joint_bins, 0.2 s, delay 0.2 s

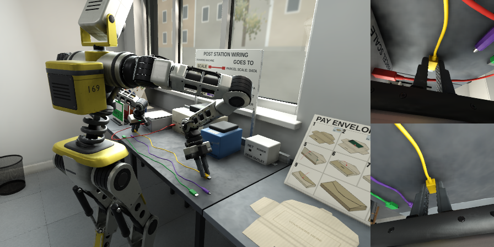R joints 69 70 -123 127 -132 86 4, 198 -378 778, -18 -47 -87, 93 -37 0, 15. L joints 68 32 -105 95 -132 90 -37, 436 224 778, 19 47 -86, -93 37 0, 15. Torso joints 429. Base. Camera -534 -700 1248, 82 47 -31, 50 -86 2

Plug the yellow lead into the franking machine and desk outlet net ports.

131 132 130 132 130 132 125 0 128 125 129 130 129 132 132 0 128 128 128 128
